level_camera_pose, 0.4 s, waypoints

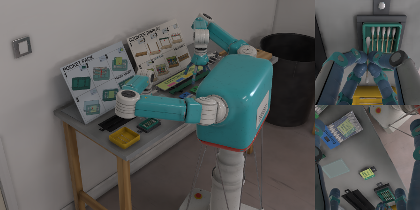R 211 1010 1839, 0 100 0, -46 0 -89, 126, tips 0 -73 123, 72 0 123, 0 72 123, -72 0 123. L -54 1144 1686, 0 100 1, 100 -1 4, 8, tips 0 11 122, 10 0 122, 0 -10 122, -10 0 122. Base. Camera 2000, 0 54 84, 100 0 0
R553753710500600500454500411126t500500500i500500500m500500500r500500500 L486786672500600501600499504008t500500500i500500500m500500500r500500500 B500500500

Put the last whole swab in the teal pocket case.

L486790672501600501600499504007t500499500r500500499
